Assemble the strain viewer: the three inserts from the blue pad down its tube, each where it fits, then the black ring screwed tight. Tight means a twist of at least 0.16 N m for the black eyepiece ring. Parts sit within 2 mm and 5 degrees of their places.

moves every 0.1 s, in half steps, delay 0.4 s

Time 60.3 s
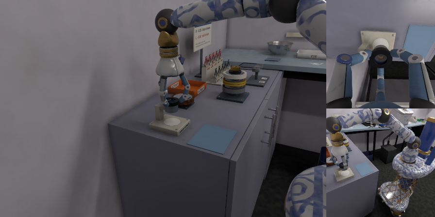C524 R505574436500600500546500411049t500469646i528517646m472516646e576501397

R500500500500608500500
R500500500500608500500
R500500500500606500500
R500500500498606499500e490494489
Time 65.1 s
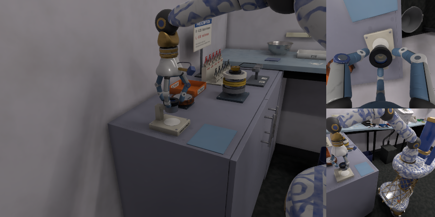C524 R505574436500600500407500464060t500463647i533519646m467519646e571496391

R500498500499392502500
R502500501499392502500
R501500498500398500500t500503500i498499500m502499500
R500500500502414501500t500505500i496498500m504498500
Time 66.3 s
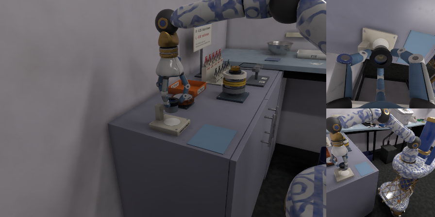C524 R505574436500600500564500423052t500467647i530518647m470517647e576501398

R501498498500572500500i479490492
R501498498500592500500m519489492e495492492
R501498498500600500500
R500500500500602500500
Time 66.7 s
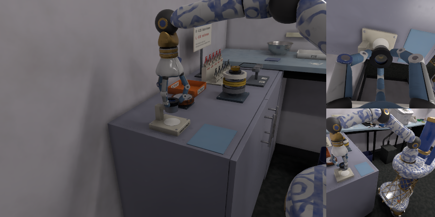C524 R505574436500600500558500419049t500469646i529516646m472516646e576501398

R500500500498604499500
R501498498498604499500
R499500497501604498500
R498500499501604498500
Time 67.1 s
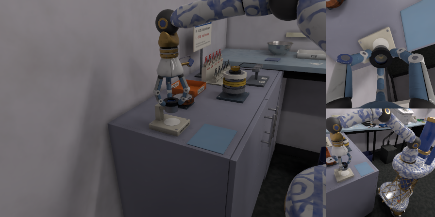C524 R505574436500600500499500400048t500469646i529516646m472516646e575499396

R498500499500602500500i479491492
R500500500500602500500e492494490
R500500500498602499500
R498500499498604499500
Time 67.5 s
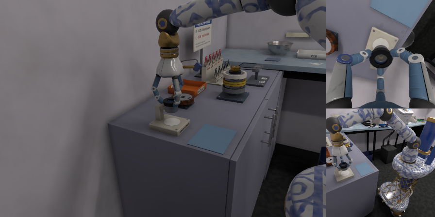C524 R506574436500600500429500429048t500469646i529516646m472516646e572496392

R498500499501604498500
R498500499501602498500
R499500502500602500500
R499500502500604500500
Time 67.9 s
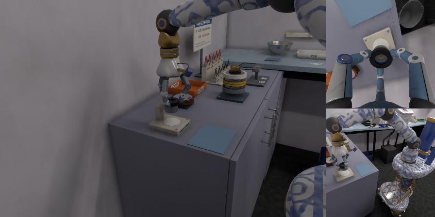C524 R506574436500600500400500498048t500469646i529516646m472516646e570495390

R499502502501604498500
R499502502501602498500
R499500502500602500500e491498492
R501502503500600500500
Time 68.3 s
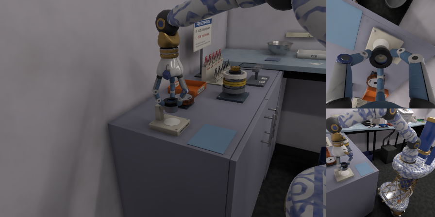C524 R506574436500600500427500568048t500469646i529516646m472515646e567493386

R501502503501584498500
R501500503501566498500
R501502503500556500500i479492492m521490491
R502502501500554500500
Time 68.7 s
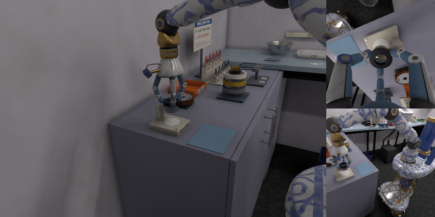C524 R505574436500600500495500600048t500469646i528516646m471515646e564492383

R502500501501554498500
R502502501499552497500
R503502502498552499500
R503500502500552500500
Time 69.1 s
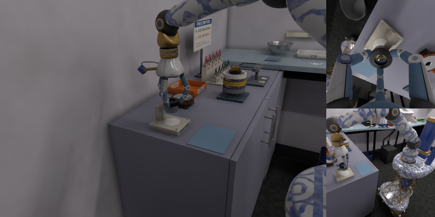C524 R505574436500600500547500588048t500469646i528517646m471515646e562492381

R502500501501554498500
R502502501501552498500
R503502502500538500500
R503500502500526500500i477495492m518487492
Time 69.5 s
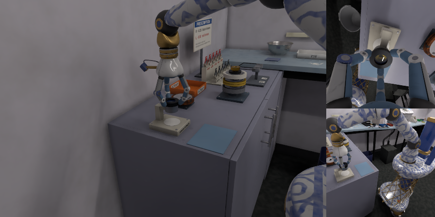C524 R505574436500600499577500563048t500469646i529516646m472516646e560492379

R500500500500492500500
R500500500500482500500i475496492m516484492
hold
hold
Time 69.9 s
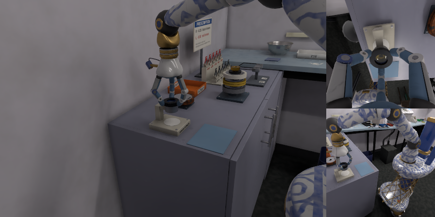C524 R505574436500600500594500534049t500469646i530514646m473518646e559492378

hold
Rt500509497i488495496m510492496
R500498500t500501500i501497500m501499500
Rt500499500i503498500m499500500
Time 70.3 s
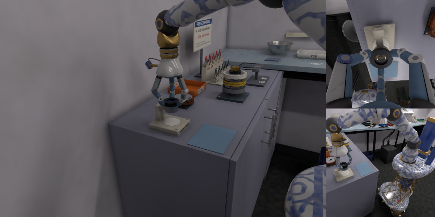C524 R505574436500600500593500538049t500469646i528517646m472517646e559492378

R500494500t500499500i503499500m499501500
R500478500t500499500m498501500
R501458498502500501500t500498500i502500500m498501500
R511452490512496507500t500491500i507503500m493504500
R520458479521492515500t500487499i510505500m490505500
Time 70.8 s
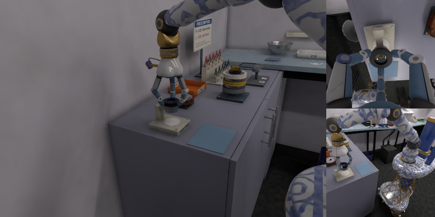C524 R505574436500600500593500537052t500467647i529519646m471518646e559492378

R524466473525490520500t500490500
R527476472527488521500
R526482474528488522500
R526482474528490522500i501501501
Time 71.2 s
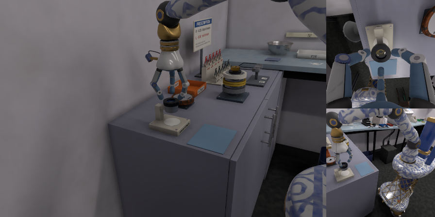C524 R506567436497600504592501538059t500463647i532519646m468519646e562487374

R526482474527490521500
R525484475525490520500
R522486476524490518500
R519486481521492515500
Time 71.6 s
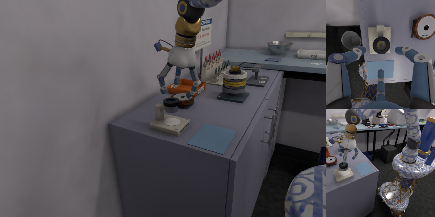C524 R511561430481595523588507547077t500453647i540523646m460523646e575472361

R512490489514494511500
R509496494507496507500
R505498496505500503500
R501498498502500501500
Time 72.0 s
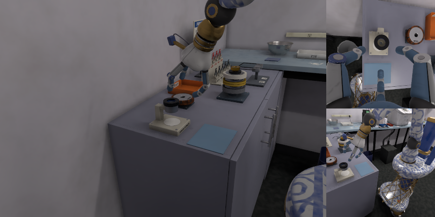C524 R515557425464585539583510555078t500453647i541524647m460523646e587464349

hold
R500500500500500500500
hold
R500500500
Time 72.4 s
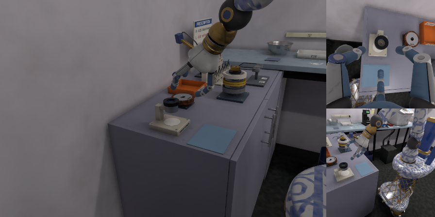C524 R517555424458579544581510558078t500453647i541524647m460523646e592463345

hold
hold
hold
hold
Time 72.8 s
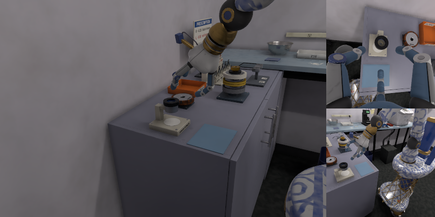C524 R517555423458579545581510558078t500453647i541524647m460523646e592463345

hold
hold
hold
hold
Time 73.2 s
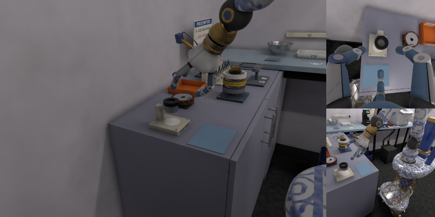C524 R517555423458579545581510558078t500453647i541524647m460523646e592463345

hold
hold
hold
hold
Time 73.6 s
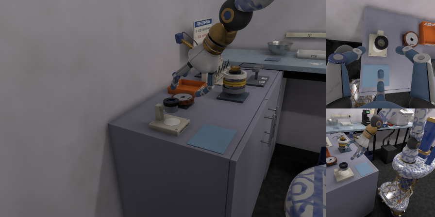C524 R517555423458579545581510558078t500453647i541524647m460523646e592463345

done
